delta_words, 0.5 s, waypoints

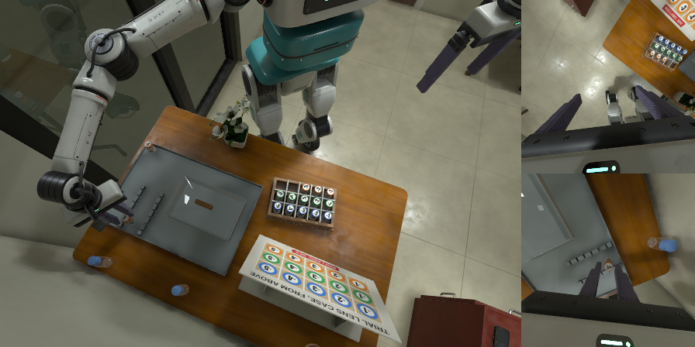R -396 775 174, 0 100 0, -83 0 -56, 32. L 424 472 423, 0 100 0, -93 0 -38, 128. Base. Camera 852, 1 93 37, 100 -1 0

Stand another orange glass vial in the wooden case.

R left 1 down 25 near 1 tipaway 0 B500500500
